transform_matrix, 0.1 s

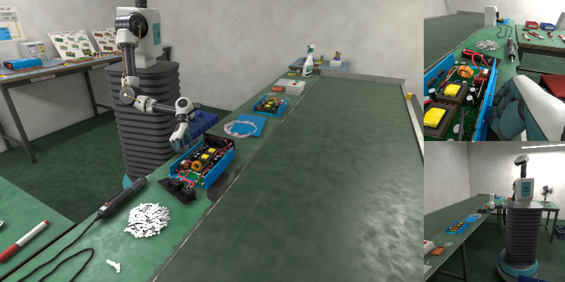R 433 -532 12, 48 -25 -84, -39 -92 5, 0, tips 17 39 106, 19 53 108, 7 44 67, -10 41 60, -21 40 54. Base. Camera 751 -1349 556, -23 85 -48, 97 26 0
matrix: 0.788 -0.387 0.479 0.433 -0.300 -0.921 -0.250 -0.532 0.537 0.053 -0.842 0.012; gripper: 0.000; thumb: 0.017 0.039 0.106; index: 0.019 0.053 0.108; middle: 0.007 0.044 0.067; ring: -0.010 0.041 0.060; little: -0.021 0.040 0.054
base: 0.000 0.000 0.000

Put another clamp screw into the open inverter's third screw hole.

matrix: 0.788 -0.387 0.479 0.432 -0.300 -0.921 -0.250 -0.531 0.537 0.053 -0.842 0.012; thumb: 0.018 0.041 0.105; index: 0.020 0.051 0.106; middle: 0.007 0.044 0.068; little: -0.021 0.040 0.055
